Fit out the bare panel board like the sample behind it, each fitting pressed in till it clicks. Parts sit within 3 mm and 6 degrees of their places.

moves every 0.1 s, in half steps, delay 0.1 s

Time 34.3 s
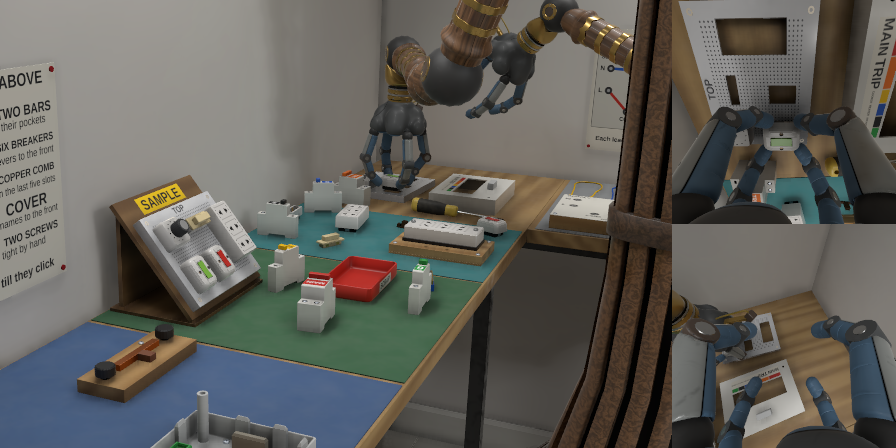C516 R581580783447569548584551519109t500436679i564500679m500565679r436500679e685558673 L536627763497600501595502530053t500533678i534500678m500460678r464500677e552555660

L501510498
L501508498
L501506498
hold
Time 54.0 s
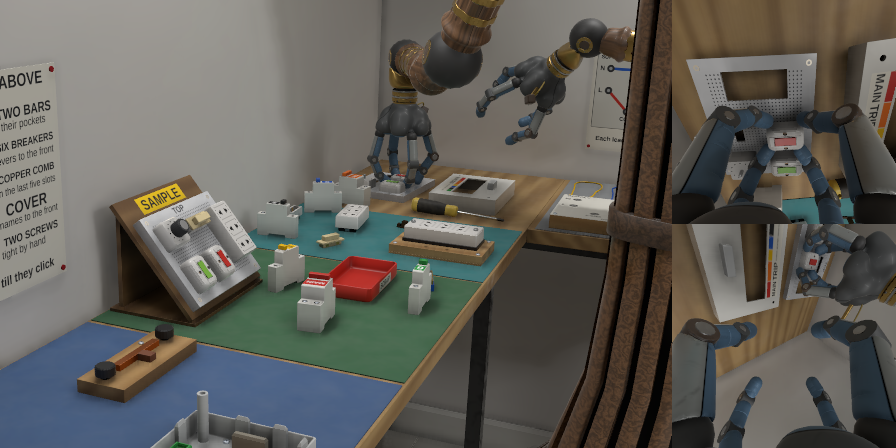C516 R599592778451569554480431570109t500436679i564500679m500565679r436500679e726546693 L541630776501600500596499526055t500539677i535501677m499464677r465500677e553549674

L501500496t500501500i502500500m500498500r498500500
Lt500501500
hold
L501492498
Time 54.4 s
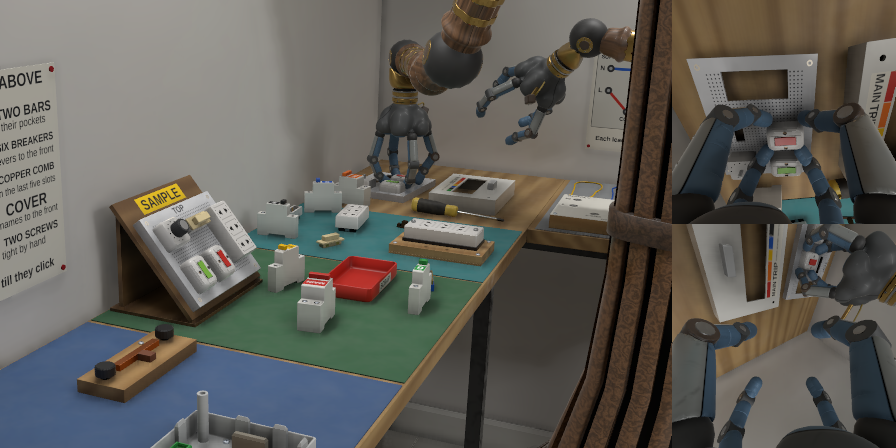C516 R599592778451569554480431570109t500436679i564500679m500565679r436500679e726546693 L541630776501600500596499526058t500541678i537501677m499463677r464500676e554549673

L501480498r498500501
L501470496r499500500
L502468492499500502500i501500500m500499500r499500500
L502476494t500501501i504499501m501496501r497500501
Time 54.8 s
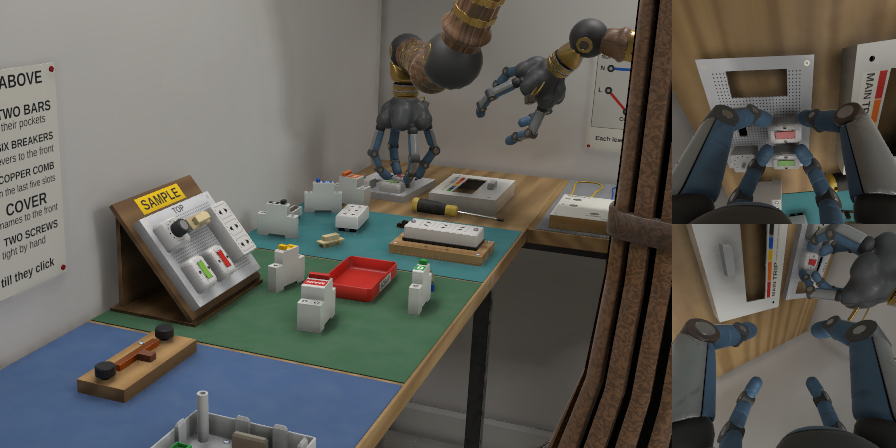C516 R599592778451569553480431570109t500436679i564500679m500565679r436500679e726546693 L541624776500600500596500526059t500541678i537501677m499462677r462500677e554549672

L501488496t500502501i505499502r496500502
Lm501496501r496500502
Li503500501
Lt500495500i496500500m501504500r504500500
Lt500489500i490500500m500511500r510500500
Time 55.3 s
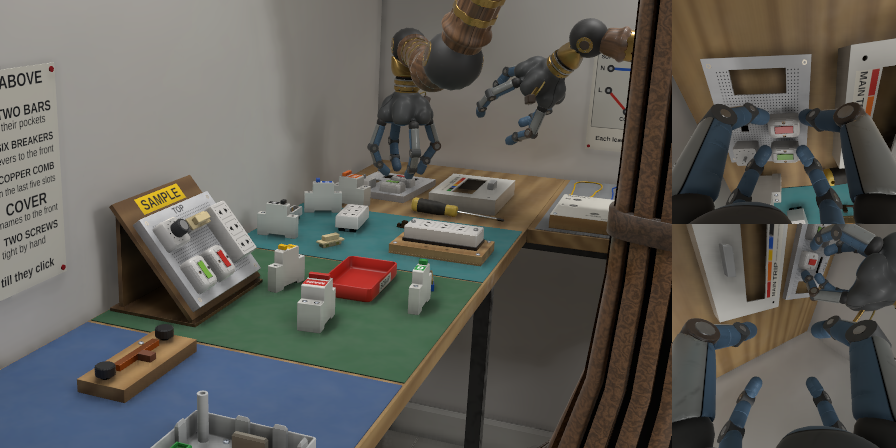C516 R599592778451569553480431570109t500436679i564500679m500565679r436500679e726546693 L542623776500600500596500526064t500542679i542500679m500458678r458500679e554549673

Lt500488500i489500500r512500500
Lt500488500i489500500m500511500r512500500
Lt500496499i494500498m500505498r506500498
Lt500484492i476500488m500524489r524500488
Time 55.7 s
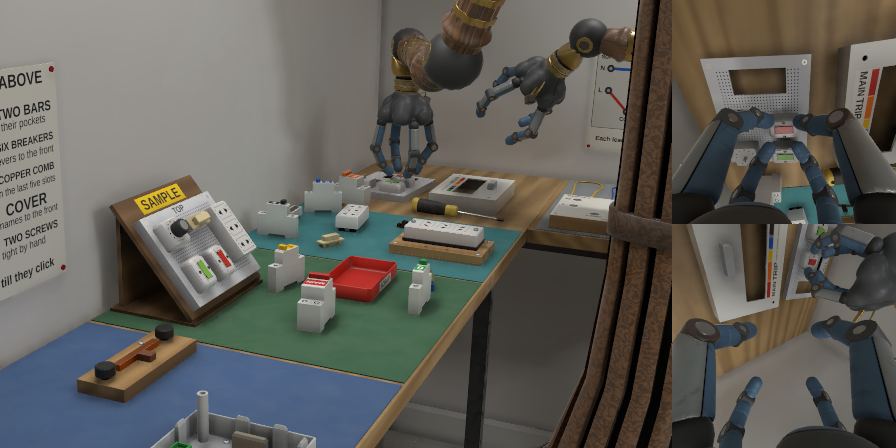C516 R599592778451569554480431570109t500436679i564500679m500565679r436500679e726546693 L542623776500600500596500526038t500528679i530500679m500470679r471500679e554549673

Lt500498500i497500500m500503500r503500500
Lt500494497i491500496m500508496r509500496
Lt500485492i480500488m500520488r521500487
Lt500501501i502500501m500498501r499500501
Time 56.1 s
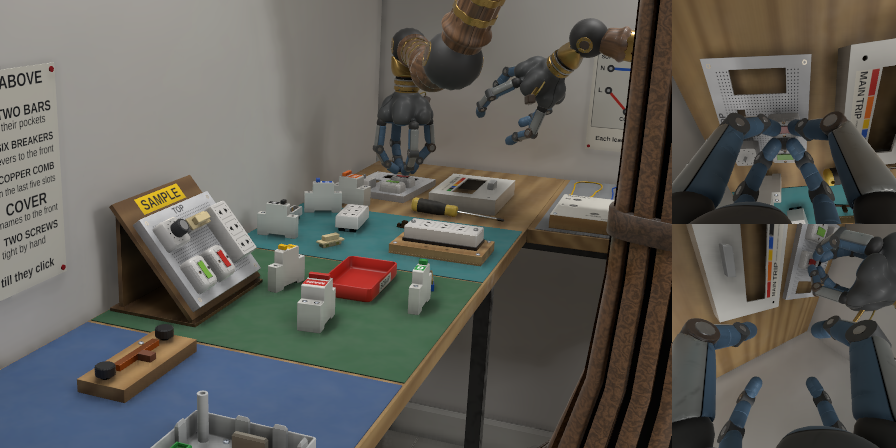C516 R599592778451569554480431570109t500436679i564500679m500565679r436500679e726546693 L542623776500600500596500526020t500521675i519500674m500481674r482500674e554549673

L501504496t500498500i496500499m500505499r505500499
L501514496t500510507i514499509m500487509r486500509
L499524496t500503502i505500503m500495503r495500503
L499526497t500492496i490500495m500510495r510500495
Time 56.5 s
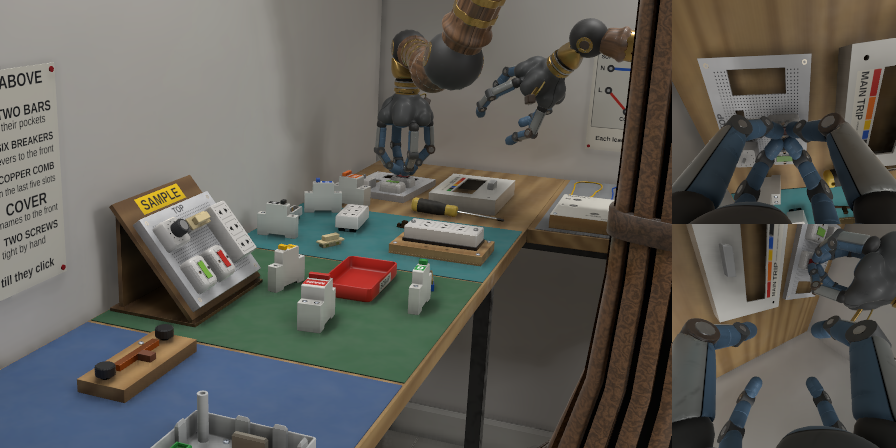C516 R599592778451569554480431570109t500436679i564500679m500565679r436500679e726546693 L542625776500600500596500526014t500518675i516500674m500484674r485500674e554549673

L499532496t500496499i494500498m500505498r508500496
L500532494t500497499i494500498m500505498r508500496
L497520495t500501501i500499500m500500501r505502498
L497506495t500506503i506500503m500494503r498502501
